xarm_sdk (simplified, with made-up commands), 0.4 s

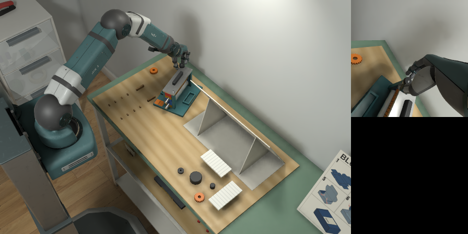R 692 229 141, 3 -7 -100, 91 42 0, 32, tips 22 24 124, 21 70 125, 4 71 125. Base. Camera -63 -895 1467, 33 52 -78, 83 -56 -2
arm.set_servo_cartesian([692.0, 229.4, 140.8, -180.0, 4.5, 114.8])
arm.set_gripper_position(282)
arm.move_thumb(21.6, 23.8, 124.3)
arm.move_index(21.2, 70.5, 125.0)
arm.move_middle(4.2, 70.9, 124.9)
base.move(0.0, 0.0, 0.0)

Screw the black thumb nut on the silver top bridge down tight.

arm.set_servo_cartesian([693.1, 226.8, 140.2, -180.1, 12.2, 125.1])
arm.set_gripper_position(214)
arm.move_thumb(12.9, 28.1, 124.3)
arm.move_index(21.2, 66.5, 125.0)
arm.move_middle(4.1, 66.9, 124.9)
